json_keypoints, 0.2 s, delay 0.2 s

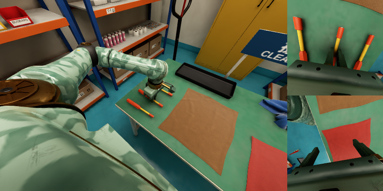R 382 -301 952, 0 0 -100, 100 1 0, 110. L 443 209 814, 0 0 -100, -100 4 0, 11. Base. Head 40 53. Camera 166 47 1267, 47 39 -80, 64 -77 0
{"right": {"points": [381.5, -300.5, 1071.7, 316.7, -301.3, 951.7, 446.7, -300.2, 951.8]}, "left": {"points": [443.6, 209.1, 933.9, 427.7, 209.3, 814.0, 459.1, 208.0, 813.9]}, "base": [0.0, 0.0, 0.000], "head": [0.693, 0.920]}

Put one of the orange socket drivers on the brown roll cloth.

{"right": {"points": [381.5, -300.5, 1071.7, 316.6, -301.3, 951.7, 446.6, -300.2, 951.8]}, "left": {"points": [443.7, 206.4, 942.5, 433.6, 206.3, 822.5, 453.6, 205.4, 822.5]}, "base": [0.0, 0.2, 0.000]}
